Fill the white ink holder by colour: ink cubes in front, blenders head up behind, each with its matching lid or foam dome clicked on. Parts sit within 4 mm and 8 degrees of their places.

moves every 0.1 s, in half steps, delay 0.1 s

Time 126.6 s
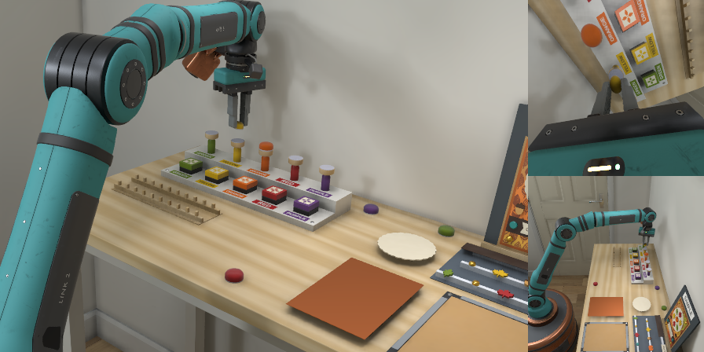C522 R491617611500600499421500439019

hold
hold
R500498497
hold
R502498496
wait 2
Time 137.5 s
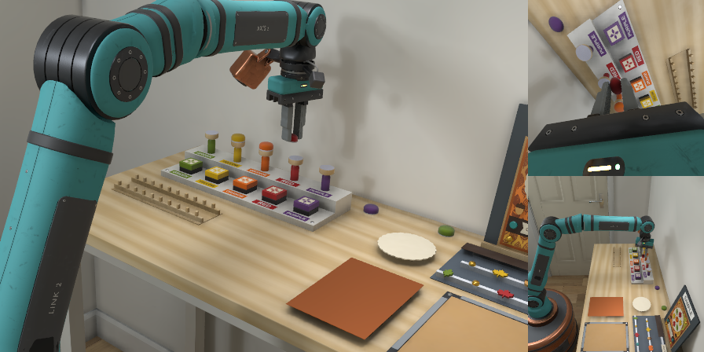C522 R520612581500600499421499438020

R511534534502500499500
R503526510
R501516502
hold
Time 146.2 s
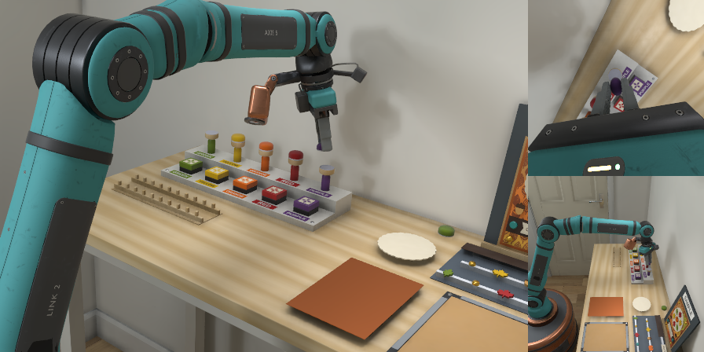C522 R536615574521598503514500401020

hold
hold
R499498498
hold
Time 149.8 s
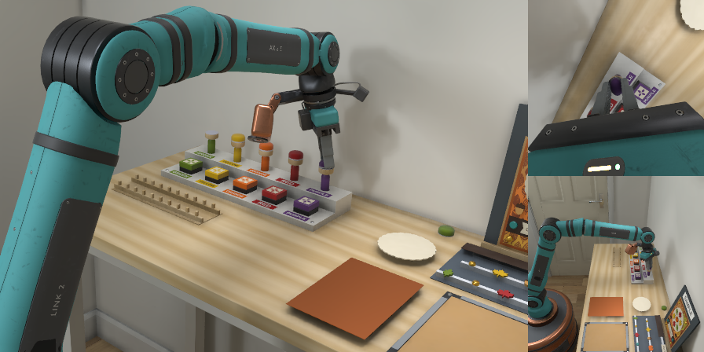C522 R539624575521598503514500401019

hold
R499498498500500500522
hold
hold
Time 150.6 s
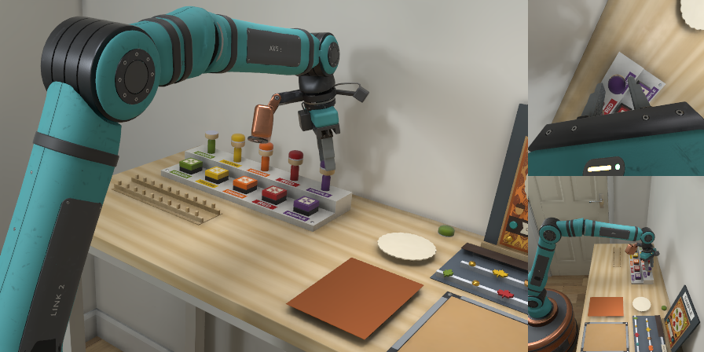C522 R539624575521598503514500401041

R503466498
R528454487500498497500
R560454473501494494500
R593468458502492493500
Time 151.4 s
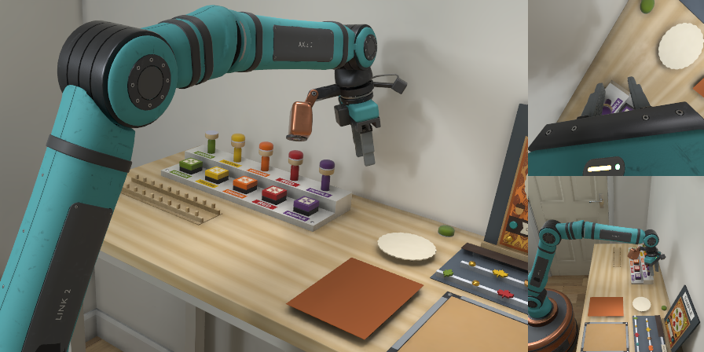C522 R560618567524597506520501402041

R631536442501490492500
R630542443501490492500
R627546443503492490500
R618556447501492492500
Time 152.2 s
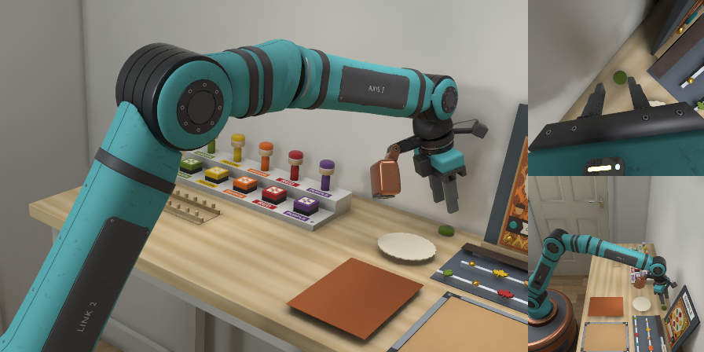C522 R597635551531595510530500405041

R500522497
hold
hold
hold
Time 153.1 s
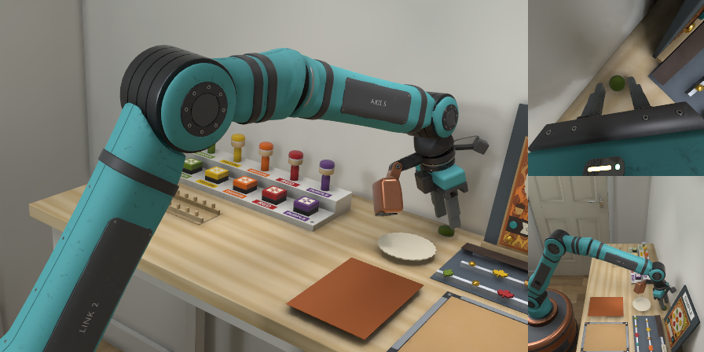C522 R598642550532594510530500405041

R499522498
R499512498
R497504500
hold
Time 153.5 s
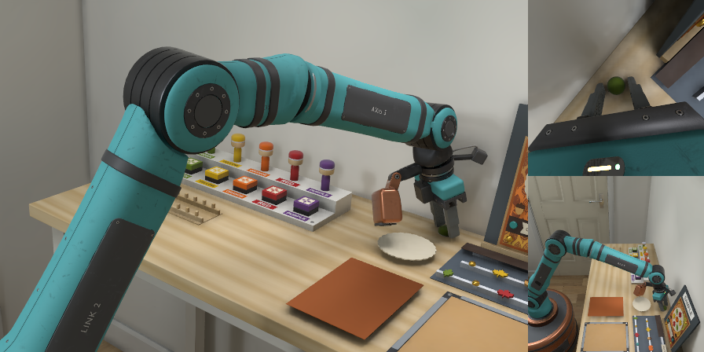C522 R599646550532594510530500405041

hold
hold
R497496500500500500494
hold
R497496500500500500494
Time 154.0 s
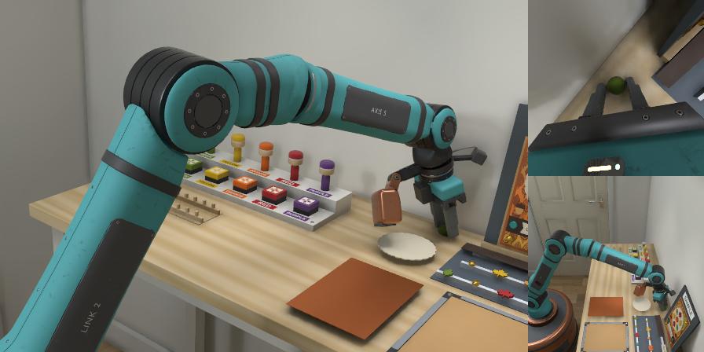C522 R598647550532594510530500405035

R499498498500500500494
R499498498500500500494
hold
R497494500500500500494
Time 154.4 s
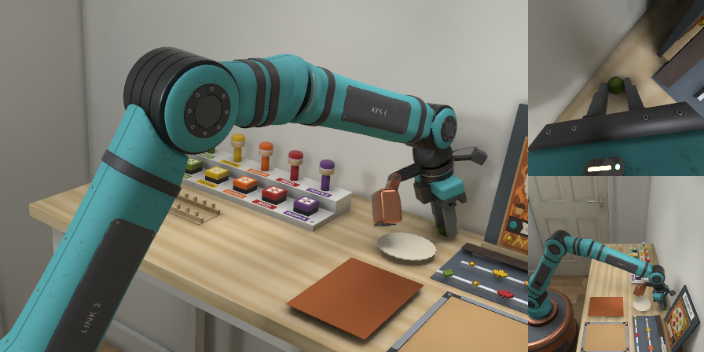C522 R599646550532594510530500405029

R496482501
R489464506500500500494
R468440517
R443424530500498500500
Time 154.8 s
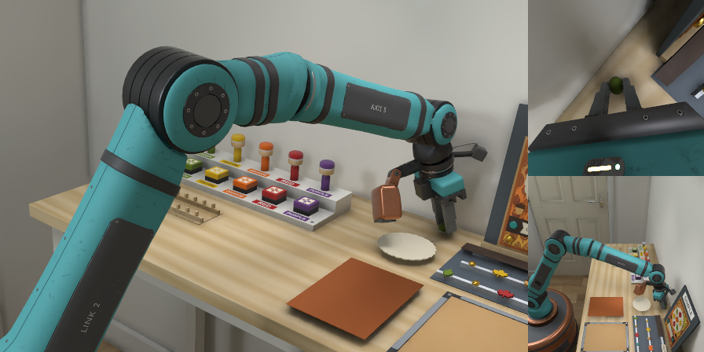C522 R598644550532594510530500405024

R412416546500498500494
R390418557500496500500
R375424566500496500494
R367434569
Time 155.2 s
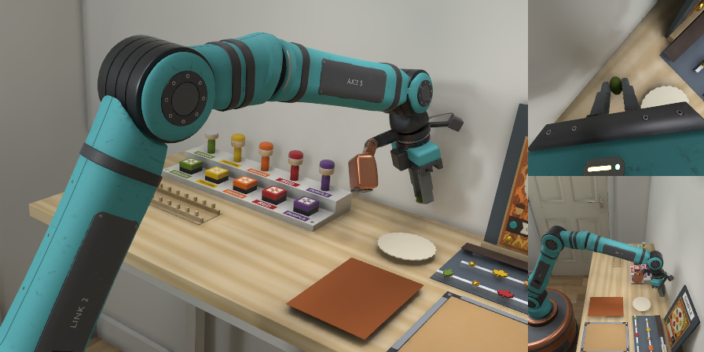C522 R584631558532594510531500405021

R364440572500498500504
R361446574500498500500
R359448575500496500500
R359452575500496500504
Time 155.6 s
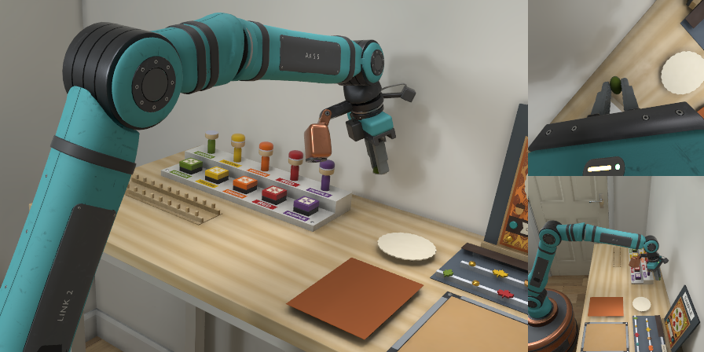C522 R563622570532594511532500405020

R359456575
R358458574501496502500
R356464575
R356466575
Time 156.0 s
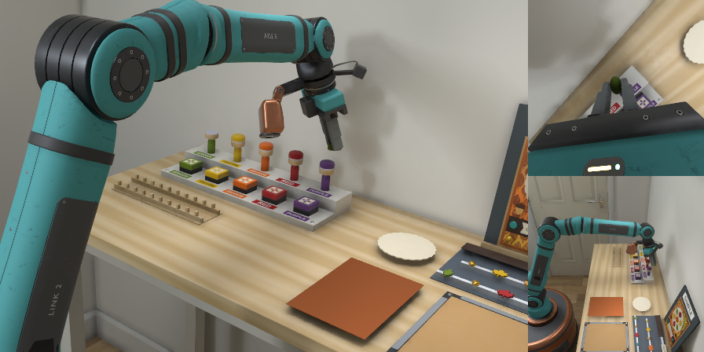C522 R540615582532594511534500406019

R356468575500496500500
R356470575
R357472576
R357476576501496502500
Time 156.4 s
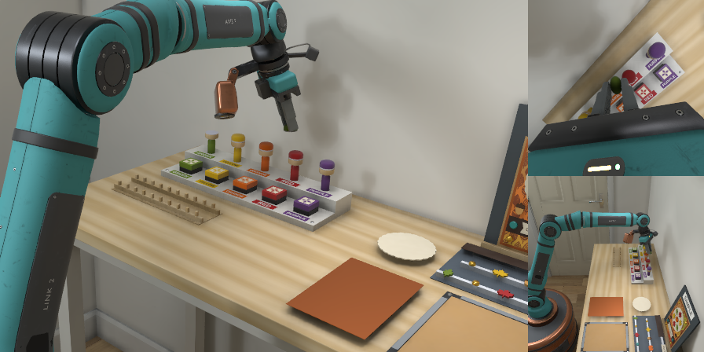C522 R517610595532594511536499407019

R357482576
R356486575501496502500
R356492575
R356498575501496502500
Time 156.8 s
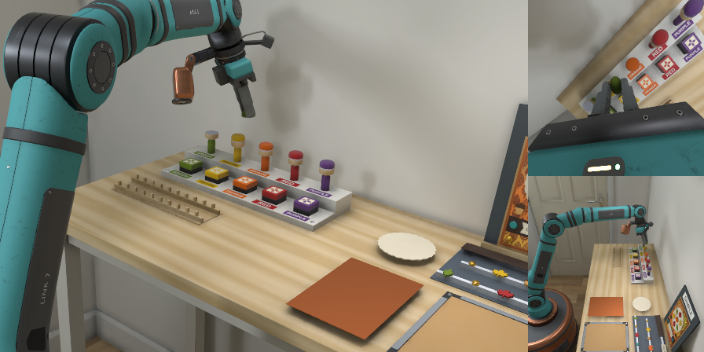C522 R494608607531594512537500407019

R365516570
R381532561
R418544541500498500500
R456546521
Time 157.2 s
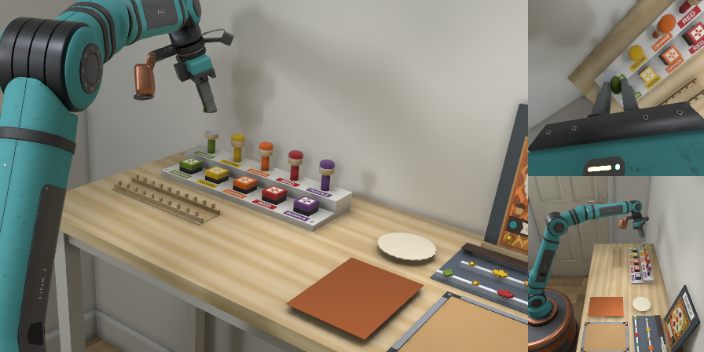C522 R472611619531594513538500408019

R482538506
R494524499
hold
hold
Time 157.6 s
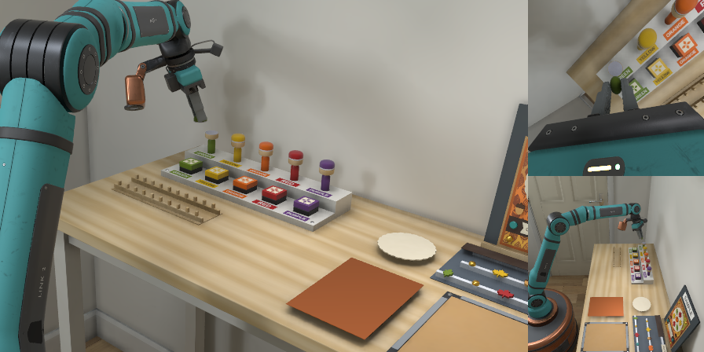C522 R469617621531594513539500408019

hold
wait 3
R505496496
hold
hold
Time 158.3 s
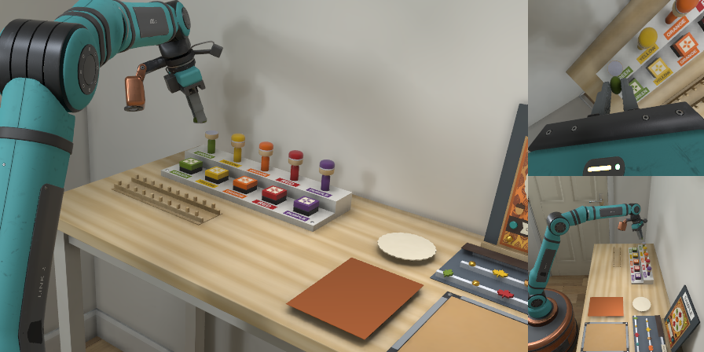C522 R469617621531594513539500408019

hold
hold
R518502504
R534508509
R541518512
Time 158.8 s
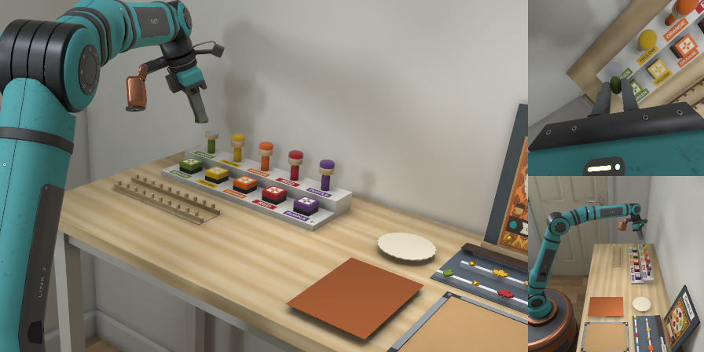C522 R470618621531594513539500408019

R536522511
R522524506
R510524503
R503522500
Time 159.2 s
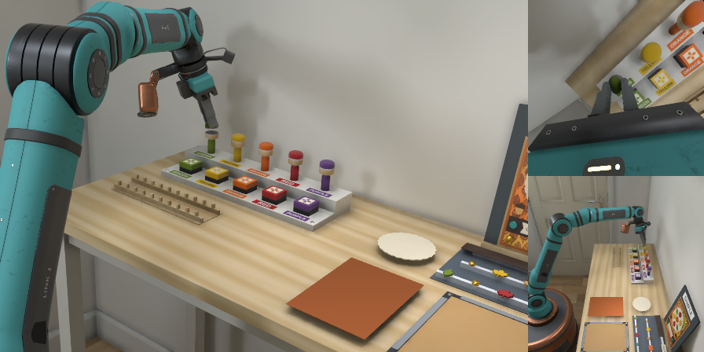C522 R475622623531594513539500408019

R500518497
R500514497
hold
R500502497
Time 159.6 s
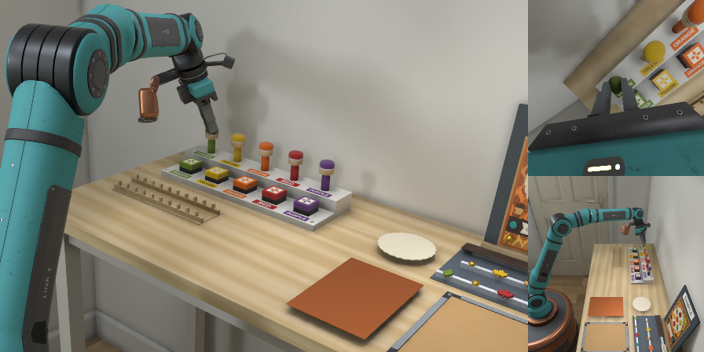C522 R475624623531594513539500408019

R502494499
R502486499
R502480496
R500478497
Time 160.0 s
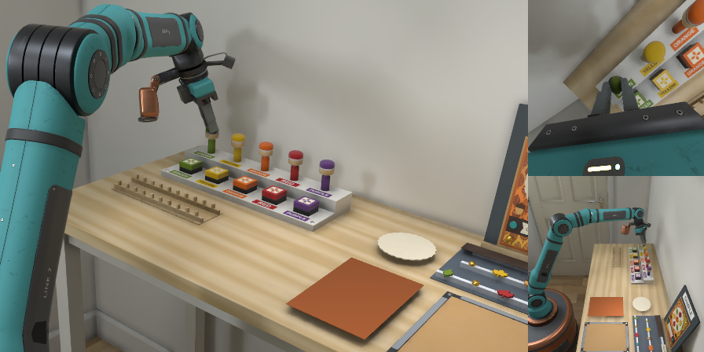C522 R475624623531594513539500408019

hold
R500492497
hold
hold
R500506497
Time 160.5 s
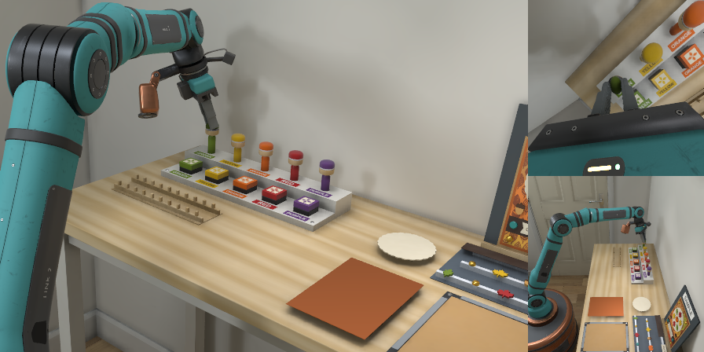C522 R475622623531594513539500408019

R500514497
R500516497
R500510497
hold
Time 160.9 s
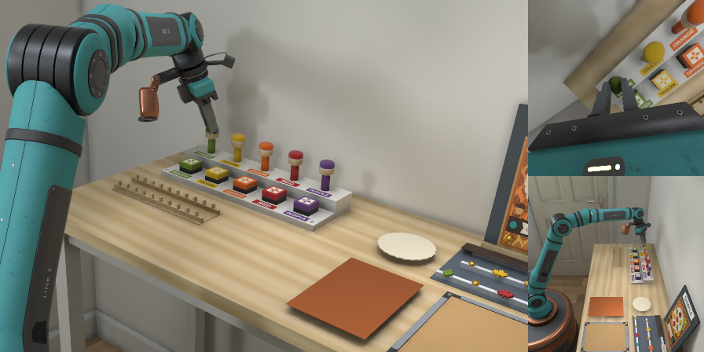C522 R475624623531594513539500408019

hold
hold
R500500497500500500522
hold
hold
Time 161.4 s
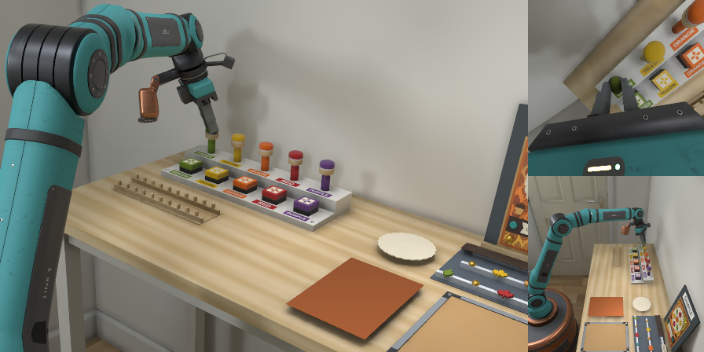C522 R475624623531594513539500408029

hold
hold
hold
R502482499
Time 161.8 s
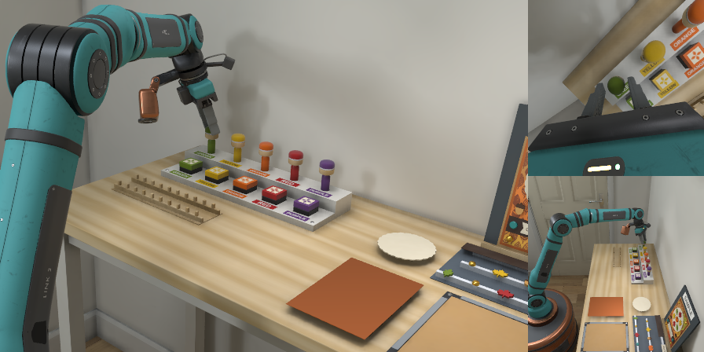C522 R475624623531594513539500408041

R499464496
R492438486
R481418472
R472406459
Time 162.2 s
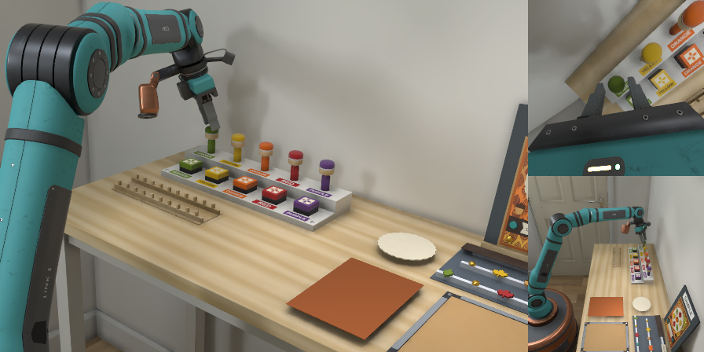C522 R475620623531594513539500408041

R466406451
R469420455
R475440464
R485462476
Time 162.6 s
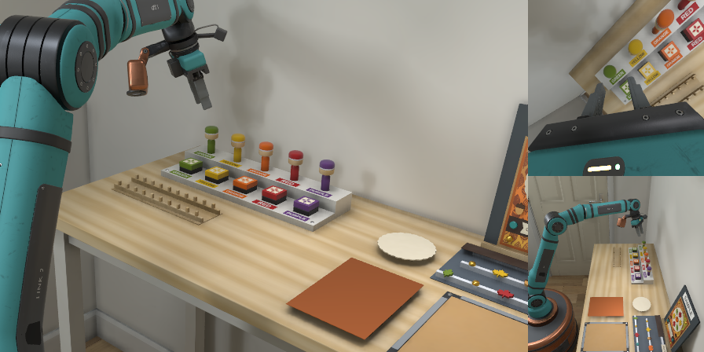C522 R470606616531594513539500408041

R491478484
hold
hold
hold
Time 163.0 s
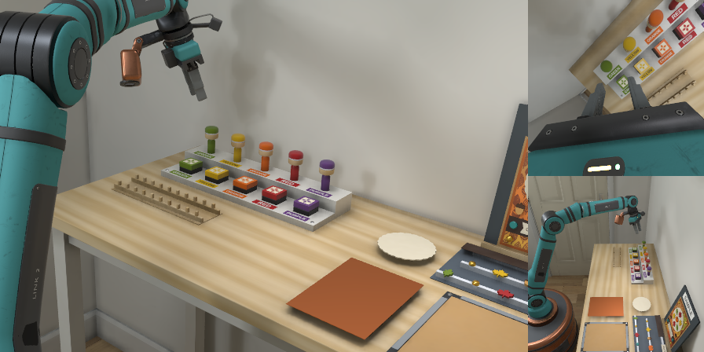C522 R468602613531594513539500408041

hold
hold
hold
hold
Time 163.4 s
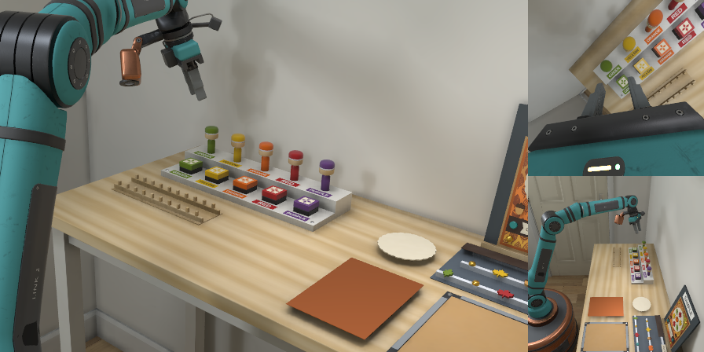C522 R468601613531594513539500408041

hold
hold
hold
hold
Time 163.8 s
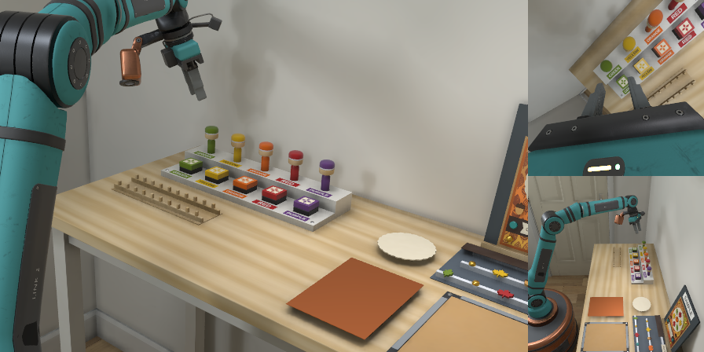C522 R468601613531594513539500408041

done
